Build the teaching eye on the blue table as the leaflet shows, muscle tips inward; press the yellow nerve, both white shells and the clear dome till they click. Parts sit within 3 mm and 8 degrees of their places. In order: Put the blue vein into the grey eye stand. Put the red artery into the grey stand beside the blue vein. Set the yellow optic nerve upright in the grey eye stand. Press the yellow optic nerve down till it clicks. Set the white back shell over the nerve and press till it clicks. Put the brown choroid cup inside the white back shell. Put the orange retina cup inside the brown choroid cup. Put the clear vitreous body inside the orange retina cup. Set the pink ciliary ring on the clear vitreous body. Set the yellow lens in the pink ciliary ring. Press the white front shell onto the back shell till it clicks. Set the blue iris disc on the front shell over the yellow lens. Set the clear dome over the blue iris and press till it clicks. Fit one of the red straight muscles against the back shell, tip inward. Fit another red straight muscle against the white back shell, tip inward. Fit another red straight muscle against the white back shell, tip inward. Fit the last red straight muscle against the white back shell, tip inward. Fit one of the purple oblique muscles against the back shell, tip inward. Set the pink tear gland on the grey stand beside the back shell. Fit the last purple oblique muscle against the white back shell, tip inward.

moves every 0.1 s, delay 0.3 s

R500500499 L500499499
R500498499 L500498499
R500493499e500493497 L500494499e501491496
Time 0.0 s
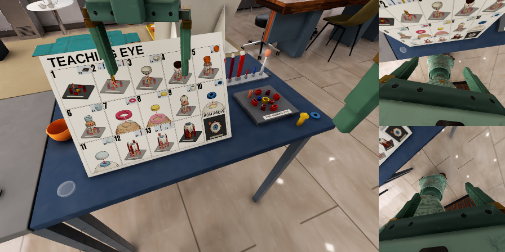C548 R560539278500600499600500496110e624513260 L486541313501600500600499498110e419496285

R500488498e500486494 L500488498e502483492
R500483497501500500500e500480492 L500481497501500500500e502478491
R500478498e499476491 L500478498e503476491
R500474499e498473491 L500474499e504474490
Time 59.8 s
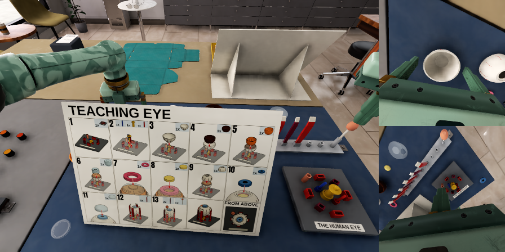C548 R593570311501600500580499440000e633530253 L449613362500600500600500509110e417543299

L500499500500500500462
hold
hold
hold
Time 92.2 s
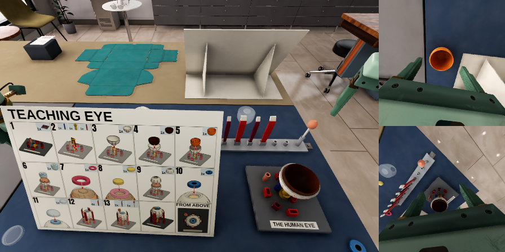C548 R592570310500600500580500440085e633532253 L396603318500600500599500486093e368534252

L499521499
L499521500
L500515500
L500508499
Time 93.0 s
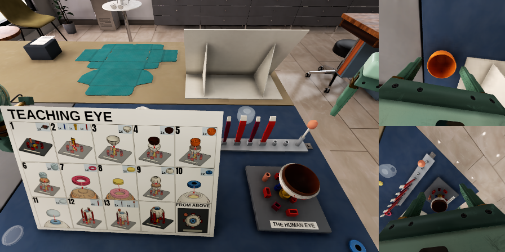C548 R592570310500600500580500440085e633532253 L396612318500600500599500486093e369537254

hold
L500500499500500499470
hold
L500499500500500500500
L500499500
hold
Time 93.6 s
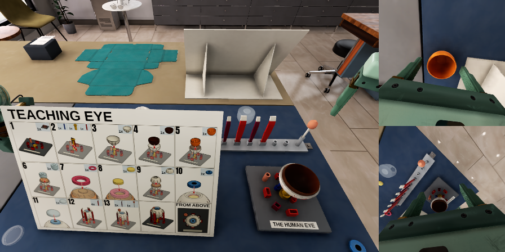C548 R592570310500600500580500440085e633532253 L396613318500600500599500486081e369537254

L500500499500500500495
L500498499
L500489500
L500478502e499492497
L501466505502497500500e499489496
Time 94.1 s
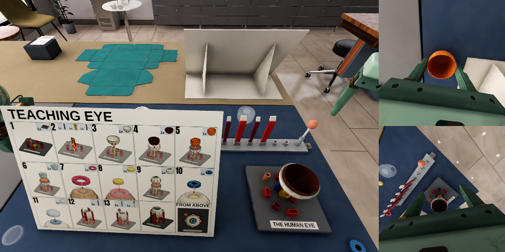C548 R592570310500600500580500440085e633532253 L396613318500600500599500486067e369537254

L502457508504494500500
L501452510506490499500
L501448512507488499500
L501447513508486500500
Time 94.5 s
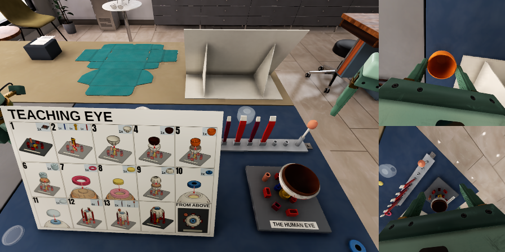C548 R592570310500600500580500440085e633532253 L396602319500600502599500489067e368534253

L501446513509484501500
L501446513510483502500
L500446513510483502500e505480503
L500446513510483503500e506477503
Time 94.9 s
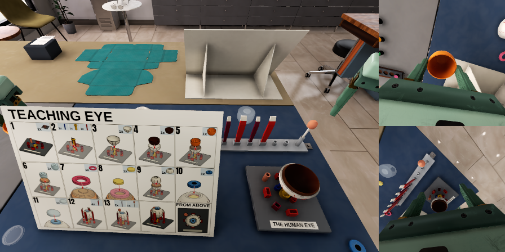C548 R592571310500600500580500440085e633532253 L396580325500599513600499507067e368530250

L499446513510483504500e508476505
L499446513509484504500
L499446512509486504500e512477511
L500448511507488504500e513478511
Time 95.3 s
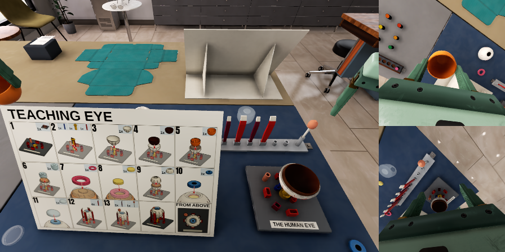C548 R592570310500600500580500440085e633532253 L396556330491596527595500532067e370522251

L500453510506490503500e515476511
L500463508504494502500
L500474506502497502500
L500486503
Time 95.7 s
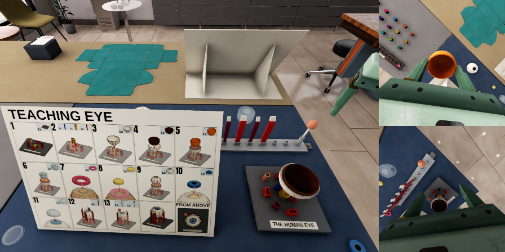C548 R592571310500600500580500440085e633532254 L396534335481592534586499551067e375512256

hold
hold
hold
hold
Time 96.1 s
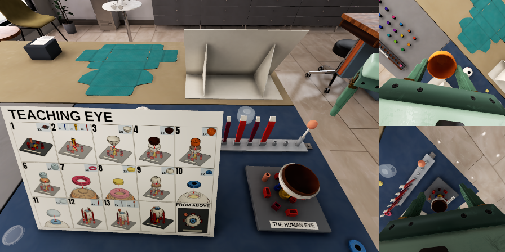C548 R592571310500600500580500440085e633532253 L396524337477591536584500554067e380505258

hold
L500500499
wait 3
B499498500
B495492500
B490483501
B485475501
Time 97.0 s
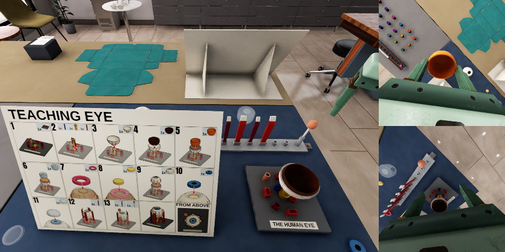C548 R592571310500600500580500440085e633532253 L396525337477590536584500554067e380505258

B480468502
L501499499 B477463502
B475459502
L501499499 B474458502
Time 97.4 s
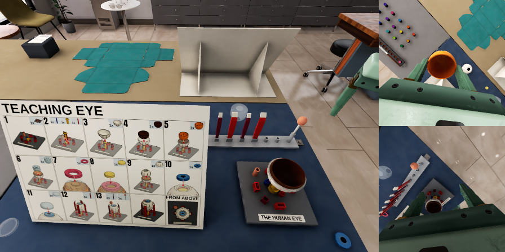C548 R592571310500600500580500440085e632532254 L396525337477591536584500554067e378505259

B475459502
B477462501
B480467501
B484473501
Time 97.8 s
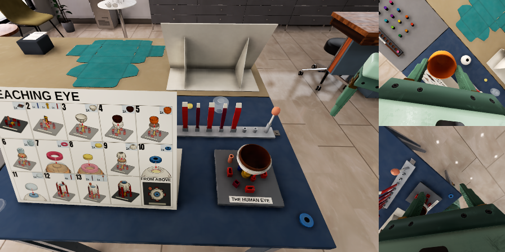C548 R592571310500600500580500440085e631532255 L396525337477590536584500554067e377505260

B488481501
B493490501
hold
hold
